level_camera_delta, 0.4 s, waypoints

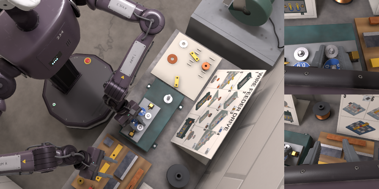R -122 1183 -19, 69 70 -22, -30 0 -95, 47. L -16 1328 160, 51 70 -50, -70 0 -72, 28. Base. Camera 1401, 0 97 23, 100 0 0

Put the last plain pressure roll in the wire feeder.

R500500500500500500500 L499501501500500500515 B500500500
